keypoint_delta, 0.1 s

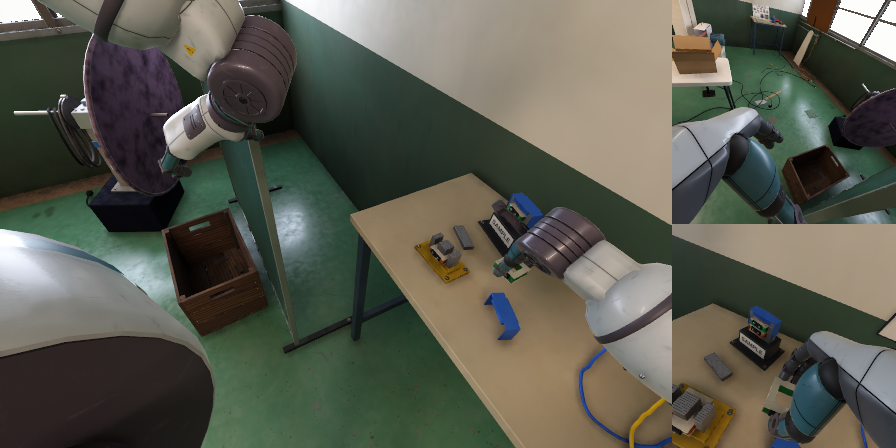R 397 565 423, -12 97 21, 88 0 48, 51, tips 21 21 153, 30 92 155, 6 93 155. L -212 309 490, -3 75 66, 93 -22 29, 119, tips 21 13 152, 30 -130 154, 6 -130 154. Base. Camera 685, 0 72 70, 100 0 0

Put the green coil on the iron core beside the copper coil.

R459499539512500508488500492t503537491i499475494m500486496 L499500500501500499501500499 B500500500
